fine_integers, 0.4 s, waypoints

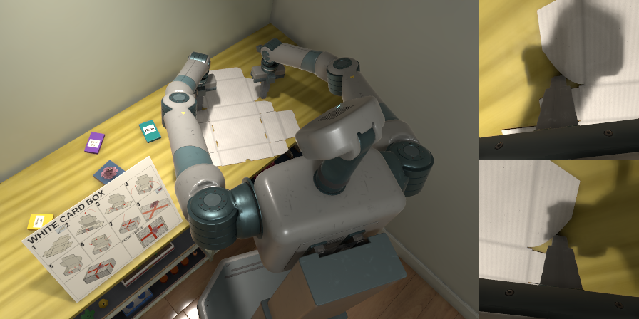R 760 -187 12, -1 1 -100, 0 -100 -1, 0. L 763 96 12, 0 0 -100, 0 -100 0, 0. Base. Camera -229 350 1367, 45 -22 -86, -30 -95 8
75987,-18748,1224,-31364,66,231,0,76322,9573,1206,-31387,-26,73,0,0,0,0

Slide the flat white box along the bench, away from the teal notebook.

74362,-21950,2364,-31388,50,138,0,76054,11818,1961,-31482,205,43,0,-3,0,-3
